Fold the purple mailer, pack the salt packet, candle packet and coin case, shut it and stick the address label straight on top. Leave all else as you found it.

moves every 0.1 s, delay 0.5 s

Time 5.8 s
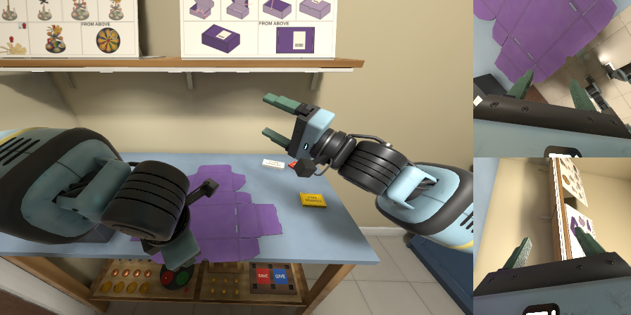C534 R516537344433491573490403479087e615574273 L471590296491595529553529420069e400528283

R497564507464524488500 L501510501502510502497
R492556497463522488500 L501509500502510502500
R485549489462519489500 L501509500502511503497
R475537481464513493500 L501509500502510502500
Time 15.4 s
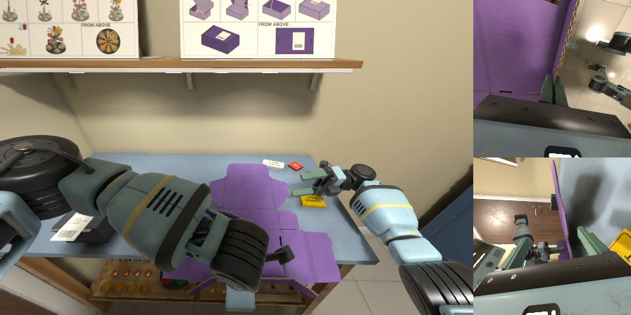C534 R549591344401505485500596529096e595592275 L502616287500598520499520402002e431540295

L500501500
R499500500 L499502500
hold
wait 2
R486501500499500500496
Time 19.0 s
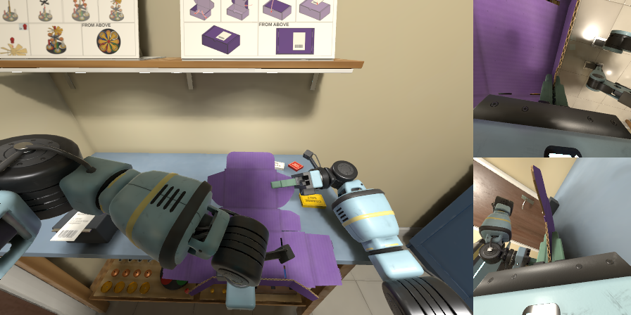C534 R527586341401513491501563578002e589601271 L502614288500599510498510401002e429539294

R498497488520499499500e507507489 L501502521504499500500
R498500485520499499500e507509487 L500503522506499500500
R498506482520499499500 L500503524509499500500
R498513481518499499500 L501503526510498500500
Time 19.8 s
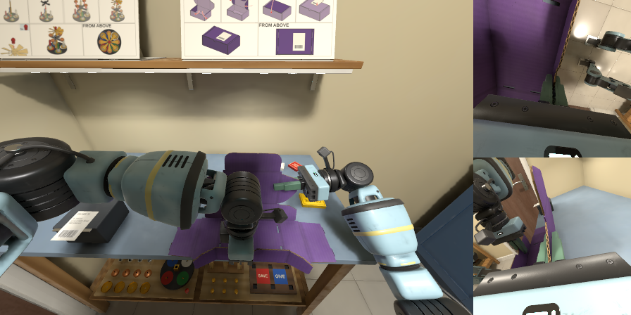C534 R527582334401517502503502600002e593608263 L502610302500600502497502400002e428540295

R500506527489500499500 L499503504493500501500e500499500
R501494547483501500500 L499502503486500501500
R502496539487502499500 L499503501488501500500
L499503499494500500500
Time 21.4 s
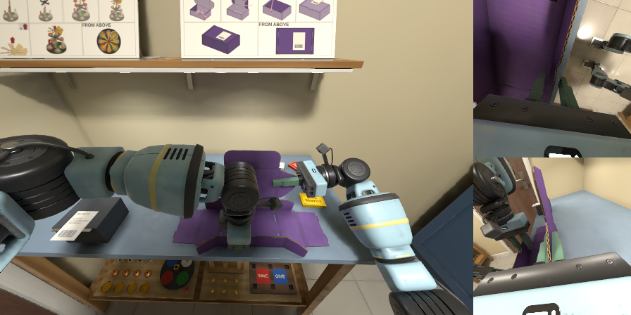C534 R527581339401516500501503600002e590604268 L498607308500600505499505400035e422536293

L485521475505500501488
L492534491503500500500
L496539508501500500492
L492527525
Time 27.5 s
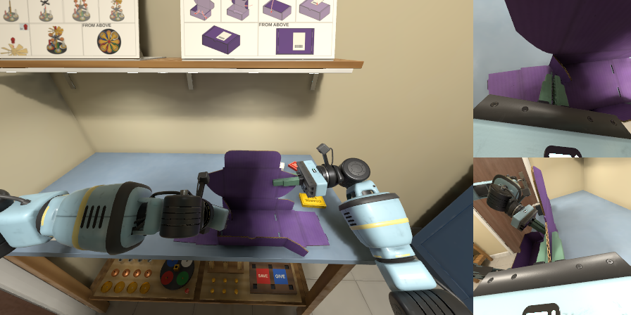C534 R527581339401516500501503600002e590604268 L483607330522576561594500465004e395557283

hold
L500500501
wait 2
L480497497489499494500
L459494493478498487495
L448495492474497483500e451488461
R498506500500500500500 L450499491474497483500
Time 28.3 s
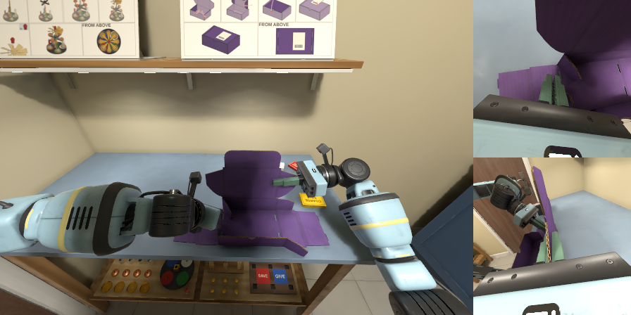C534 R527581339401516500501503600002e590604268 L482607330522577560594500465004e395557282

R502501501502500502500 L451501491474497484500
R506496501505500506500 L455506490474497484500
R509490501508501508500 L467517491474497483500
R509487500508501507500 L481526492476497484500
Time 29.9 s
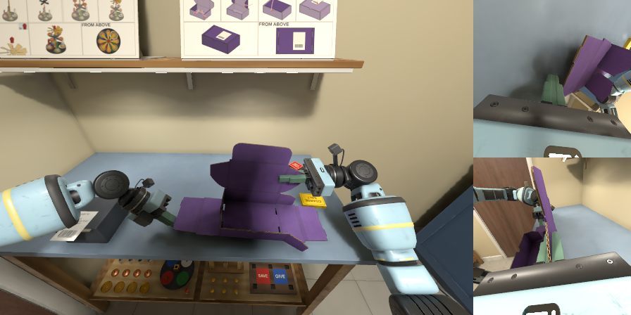C534 R531577339400506502501492600002e590605267 L456613322561579499579439499000e374560264

R495511498496499498500 L506492500
R498510503493499499500 L506493501
R498510505492499499500 L507491501501499500500
R498509507492499500500 L512480506508495504500
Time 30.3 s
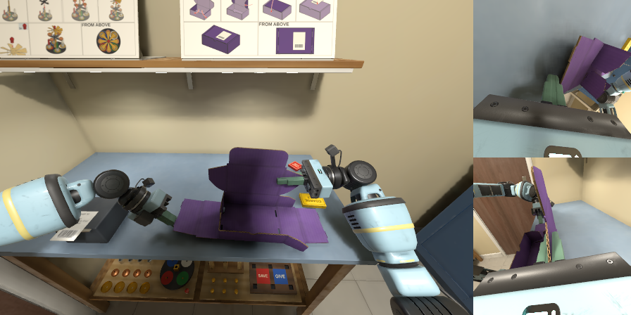C534 R529580337401512503502492600002e591605266 L457612322561579499579439499000e374560264

R498508507494499499500 L516470511515489508518
R498508505496499499500 L518467511519487511500
L518471507521487513532
L521475502523488515500
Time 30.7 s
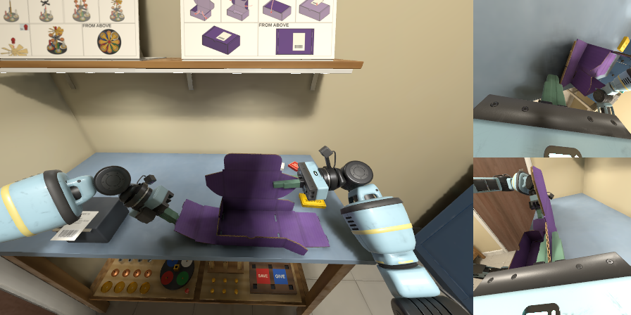C534 R527582338401516502501498600002e591605267 L459608322561579500579439499000e375558265

L524480497524489516517
L523485497524491517500e533484529
L522489499523493517508
L525494500520495517500
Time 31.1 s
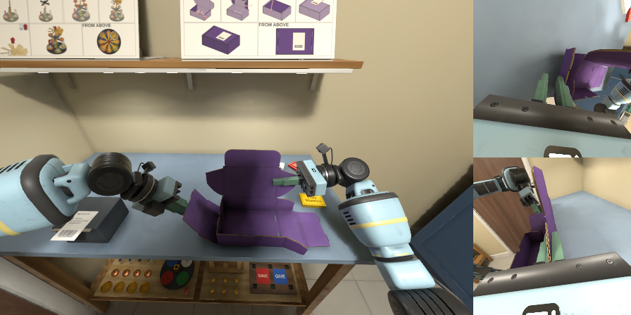C534 R527581340401516500501503600002e590603269 L465597325548583526587450499024e375552267

L527500500517497516500
L525508500516498516500
L521514500515499515500
L516518500514500515500e546506514
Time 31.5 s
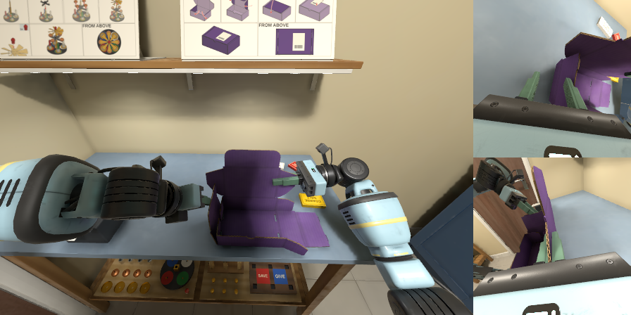C534 R527582340401516500501503600002e590603269 L476589324518575564597477499055e390543280

L511519500513501516496e539504511
L507517500511502516500e534504507
L504513499509503516496e528503504
L503509499509503515500e525500503
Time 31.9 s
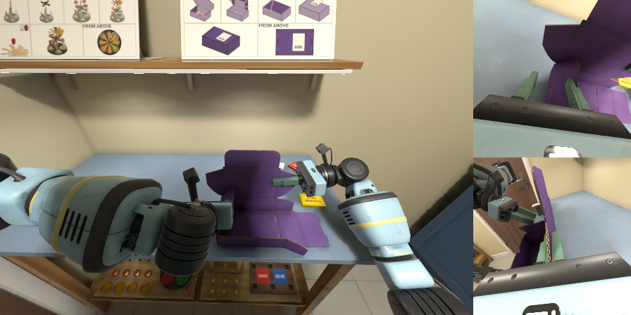C534 R527582340401516500501503600002e590603269 L486590324502561579600498499055e408543290

L503510500508502514500
L502507506504501508500
L500504512
L499502515
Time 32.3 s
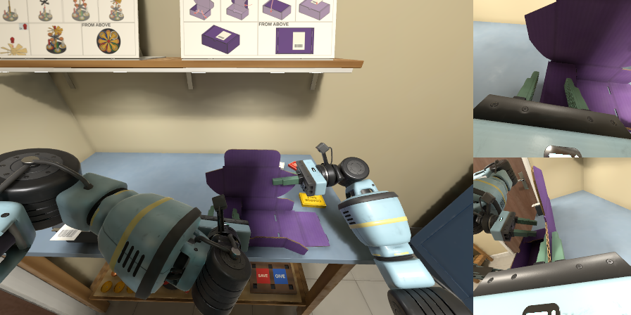C534 R527582340401516500501503600002e590603269 L491597324490541591597525499047e428545295

L499503515498500498492
L499509509494498493500
L497516502489497487484e484510498
L494523498485497485500e478511497
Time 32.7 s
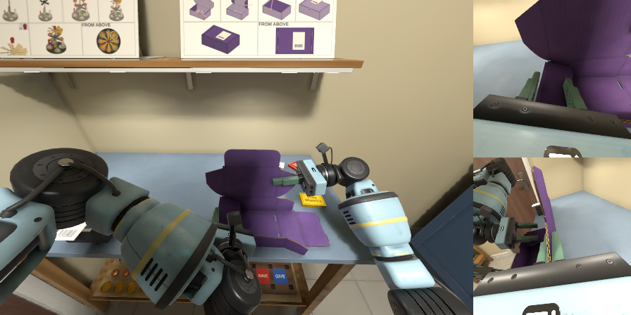C534 R527581340401516500501503600002e590603269 L492599325487533594593537500047e435546295

L493531496484498486485
L490532497488499486500
L491534500493501486485
R500503504499500500500 L500503504499500501500e503500500
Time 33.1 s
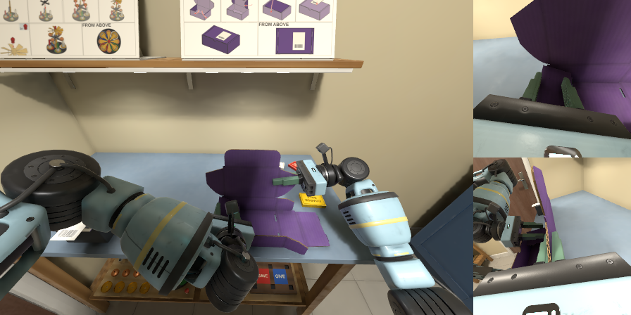C534 R527581340401516500501503600002e590603269 L491599329488537592595530500034e432546295

L506503504497500506513
hold
hold
hold
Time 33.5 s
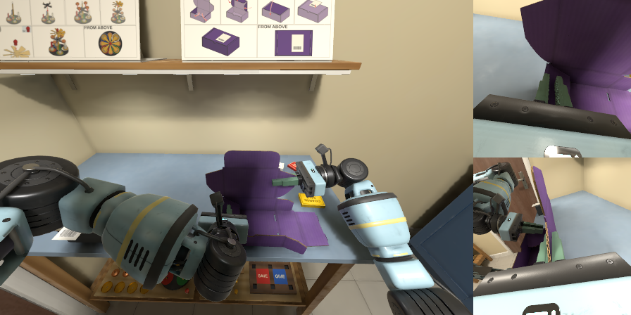C534 R527582340401516500501502600002e590604270 L489599330497543590600507500000e420549295

hold
R499505501 L499504499498500500540
R499506500 L498504498498500500540
R499507500 L498503498499501500535
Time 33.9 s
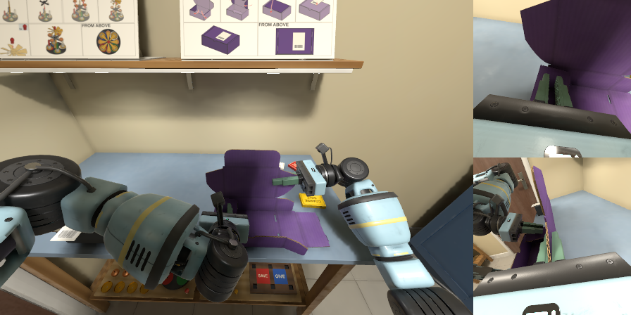C534 R527582340401516500501503600002e590603269 L491599329494544590599512500013e424548294

L498503498
L498502499
L498502499
L499505498499500500500
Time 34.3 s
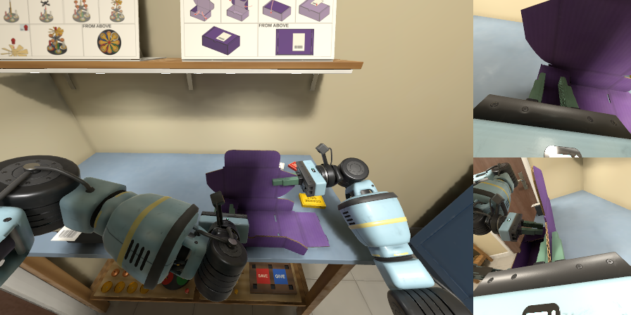C534 R527582340401516501501503600002e590603269 L490599329495545589599512500041e423548294

L500509498498500500500
L500512498498500499500
L499513498498500499497
L498511498
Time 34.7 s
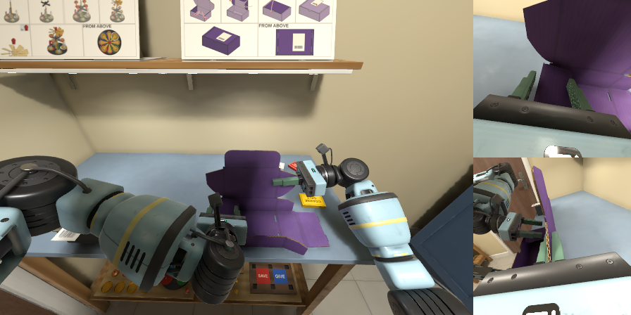C534 R527582340401516501501503600002e590604269 L490599328495545589599512499062e422548294

R500507501
hold
hold
hold
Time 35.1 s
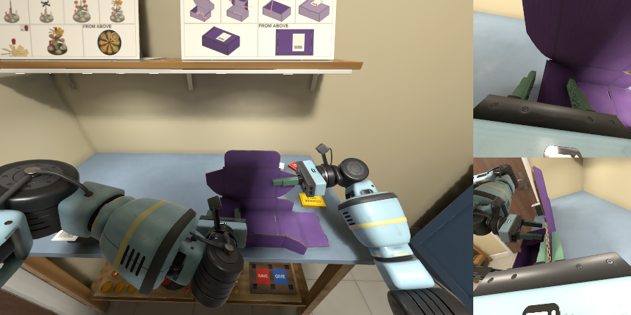C534 R527582340401516501501503600002e590604269 L490601328497545589600509499061e422550294

hold
R499508501 L500509498496500505488
L501510499495500507479e509497502
R499509500 L500510501496499505500
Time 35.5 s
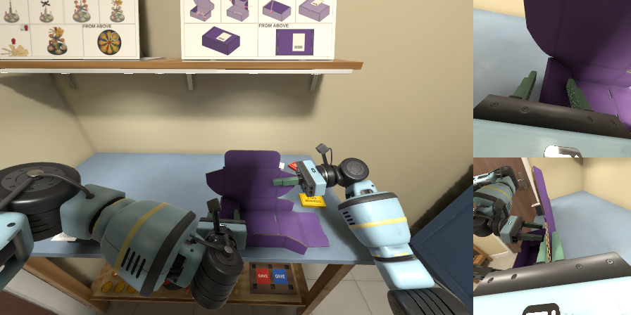C534 R527582340401516500501503600002e590603269 L490603328497545589600509499059e422551294

L498507503497499503486
L497507503495499500500
L498508502494499496484
L496507503498500492500
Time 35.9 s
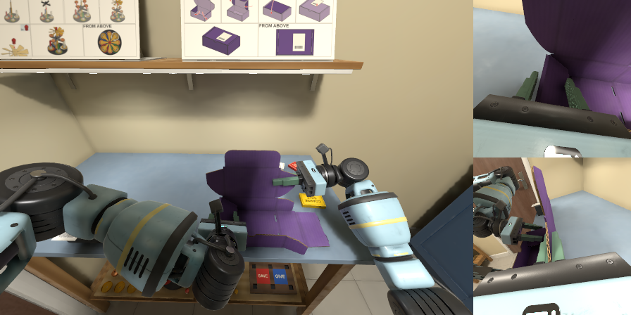C534 R527582340401516500501503600002e590603269 L490605327494549587599514499040e424551294

L494506505502500490490
R499509501 L495506506503499492491
L495506506502498495492
L497506504501498499493
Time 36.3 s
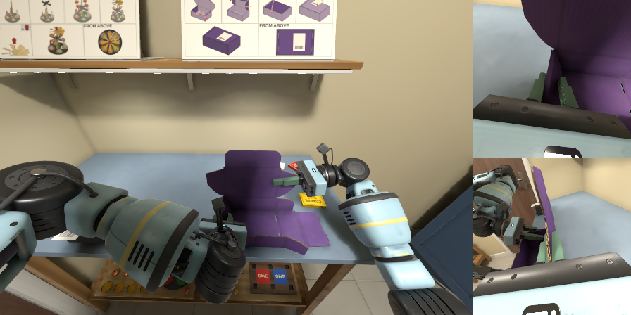C534 R527582340401516501501502600002e590603269 L489607327493553584599515499025e423551294

L498506504500498501494
L499506504499499501495
L499506504499499500495
hold
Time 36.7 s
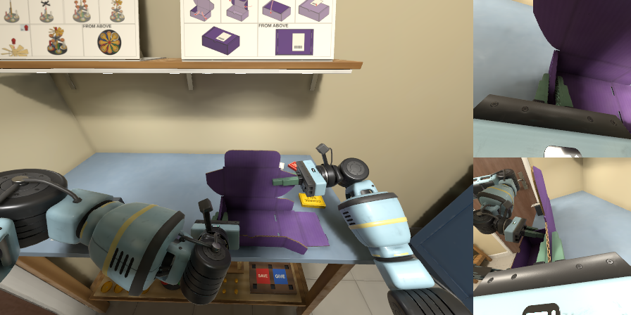C534 R527582340401516501501502600002e590604269 L488607328503551586600499497012e415554292

hold
R498506500499499499528 L499506502e504498501
R501503499 L499506500e504499501
R519499500499500500500 L499506499e503503500
R540499501
R549505503500500498500
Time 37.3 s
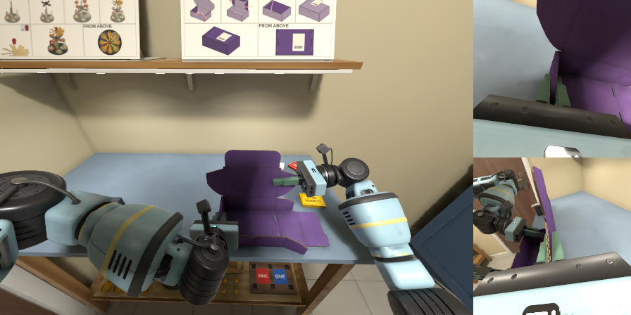C534 R527582340401516501501502600002e590604269 L487607328502550587600500498008e415554292

R545512505500499494477
R531523509500499485500
R518535513501499475500
R507541513501499470500
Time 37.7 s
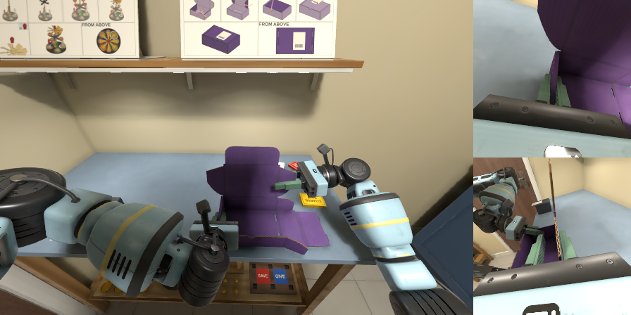C534 R533582339401517500501503600030e594602267 L487607327502550587600499498008e416553292

R499540510501500470500
R488535504501500471500
R480527497501501473500
R485513487500510482500
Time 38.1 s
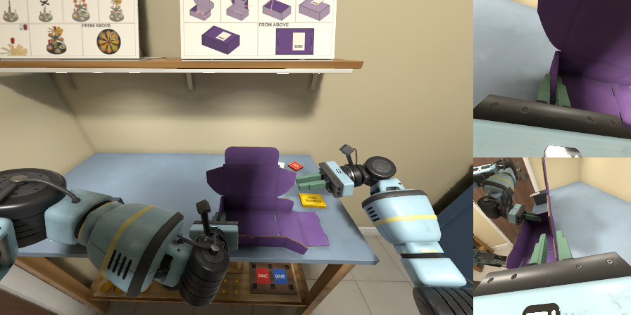C534 R548587342404527500501503600012e600598268 L487607327502550587600500498008e416553292

R496501479500519493500
R501497478500523500500
R498498481500524501500
R494499484500524501500
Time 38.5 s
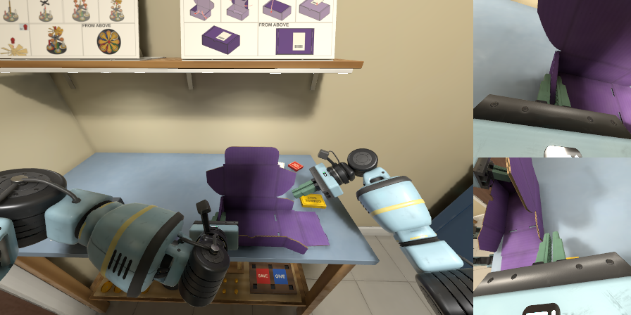C534 R546605345428569500501500600005e600592273 L487607327502550587600500498008e416553292

R491499485499523501500
R489499488499523500500
R485500490499524500500
R481501494500524500500
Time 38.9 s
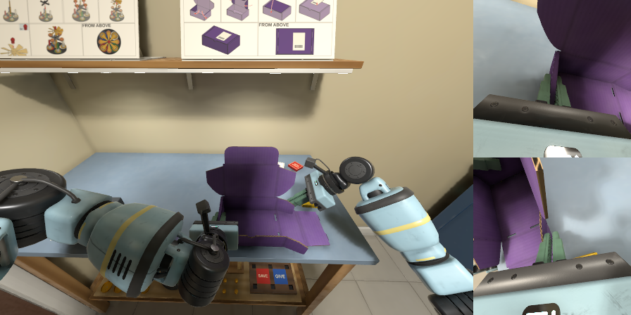C534 R544607337439577519528499596005e607599262 L487607327502550587600500498008e415553292

R478501497500523500500
R476500502499523500500
R475500506499523501500
R476500513500521500500
